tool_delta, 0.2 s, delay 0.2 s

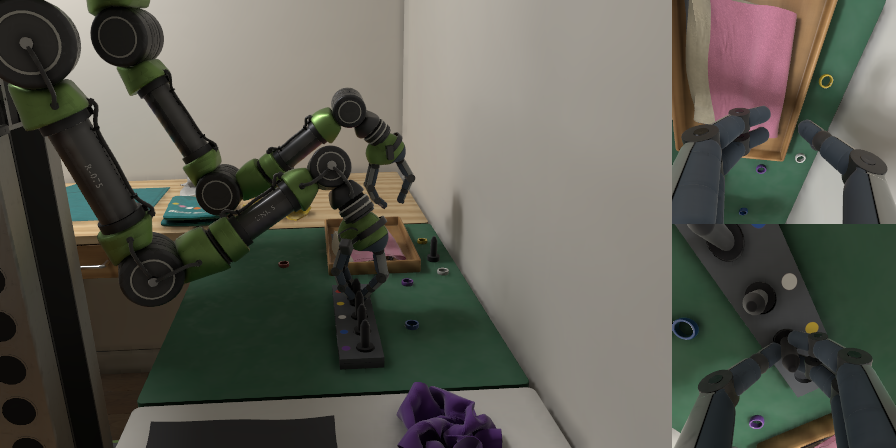R 32 464 954, -7 100 1, -93 -7 35, 3, tips 0 -10 145, 12 13 147, -12 9 146. L 119 381 1263, 12 99 1, 97 -12 20, 27, tips 0 23 145, 12 -21 146, -12 -22 146. Base. Camera 509, -1 33 94, 100 2 0

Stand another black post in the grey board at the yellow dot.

R500500501500500500508t500495500i500505500m500505500 L500500500500500500508t500505500i500496500m500497500 B500500500
